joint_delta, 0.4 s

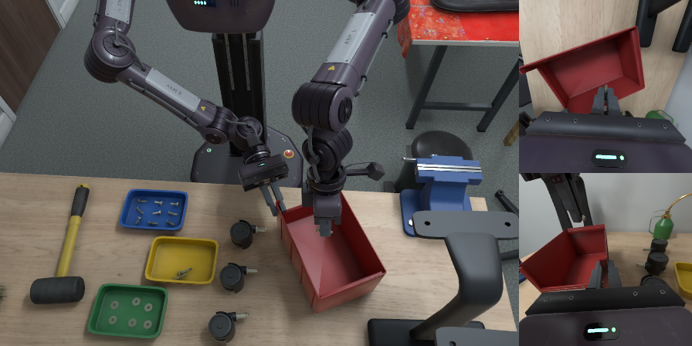R joints 81 -1 -127 80 24 -57 -79, 599 183 100, 89 42 -18, 43 -90 -3, 9. L joints 107 30 -113 60 -74 9 33, 677 282 176, 25 7 -96, 97 3 26, 5. Torso joints 772. Camera 1050 213 936, -54 -8 -83, -9 100 -4

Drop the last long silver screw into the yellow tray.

R500501502501498502501499 L476448535532545480623502
